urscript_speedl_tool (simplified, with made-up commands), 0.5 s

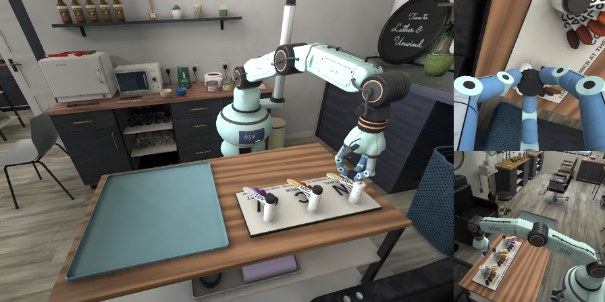R 360 405 500, 2 100 3, -12 -3 99, 22, tips 0 -18 146, 18 10 146, -17 10 146. Base. Camera 567, -2 53 85, 100 3 0

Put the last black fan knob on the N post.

speedl(in_tool([0.000, 0.000, 0.000, 0.00, 0.00, 0.00]), a=5)
rq_move(241)
set_thumb([0.000, 0.000, 0.000])
set_index([0.000, 0.000, 0.000])
set_middle([0.000, 0.000, 0.000])
set_base([0.002, 0.023, 0.000])
